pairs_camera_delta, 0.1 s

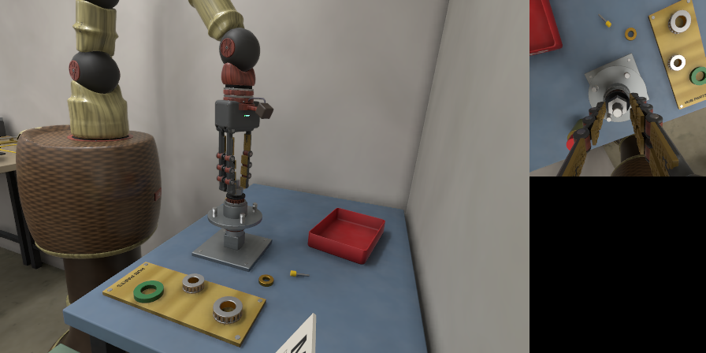R -65 11 678, -5 96 28, -67 17 -72, 39. Base. Camera 378, 6 -96 -28

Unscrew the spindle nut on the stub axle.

position x=+0 y=+2 z=+1 rotation rx=+0.2 ry=+0.0 rz=+0.2 grip=+2 | base forward=+0 left=+0 turn_left=+0.0
